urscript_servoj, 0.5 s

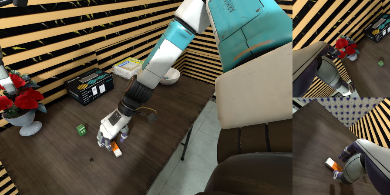R joints -41 126 1 120 7 12 56, 396 -261 43, 10 -3 -99, 26 96 0, 35, tips 15 22 122, 21 73 123, 4 73 123, -12 74 119, -27 75 108. L joints 93 4 -61 95 50 -110 68, 527 -108 338, 0 0 -100, -100 9 0, 91, tips 15 6 122, 21 -100 120, 4 -101 123, -12 -101 120, -28 -99 100. Torso joints 334. Camera 114 -69 504, 47 -63 -62, -80 -60 0
servoj([-0.7158, 2.2065, 0.0162, 2.1011, 0.1266, 0.2036, 0.9724]) # right
rq_move(158) # right
set_thumb([0.015, 0.022, 0.122]) # right
set_index([0.021, 0.073, 0.123]) # right
set_middle([0.004, 0.073, 0.123]) # right
set_ring([-0.012, 0.074, 0.119]) # right
set_little([-0.027, 0.075, 0.108]) # right
servoj([1.6227, 0.0720, -1.0684, 1.6628, 0.8748, -1.9167, 1.1874]) # left
rq_move(6) # left
set_thumb([0.015, 0.006, 0.122]) # left
set_index([0.021, -0.100, 0.120]) # left
set_middle([0.004, -0.101, 0.123]) # left
set_ring([-0.012, -0.101, 0.120]) # left
set_little([-0.028, -0.099, 0.100]) # left
set_torso([0.334])

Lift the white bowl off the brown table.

servoj([-0.2530, 2.0682, -0.3858, 2.0889, 0.1461, 0.3115, 0.9698]) # right
rq_move(151) # right
set_index([0.021, 0.074, 0.123]) # right
set_middle([0.004, 0.074, 0.123]) # right
set_ring([-0.012, 0.075, 0.119]) # right
set_little([-0.027, 0.076, 0.108]) # right
servoj([1.6335, 0.1649, -1.2411, 1.7752, 1.0161, -1.6048, 1.0618]) # left
rq_move(105) # left
set_thumb([0.015, -0.013, 0.122]) # left
set_index([0.021, -0.083, 0.123]) # left
set_middle([0.004, -0.080, 0.123]) # left
set_ring([-0.012, -0.080, 0.120]) # left
set_little([-0.028, -0.087, 0.105]) # left
